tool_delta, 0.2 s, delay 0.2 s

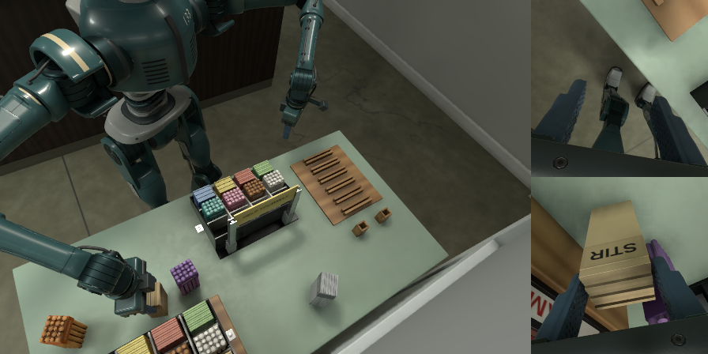R -187 831 188, 23 97 4, -18 0 98, 59. L 171 837 749, 0 100 1, -39 1 -92, 60. Base. Camera 957, 9 83 54, 99 -10 0

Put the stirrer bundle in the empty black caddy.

R499500496500500500489 L500500500 B500500500
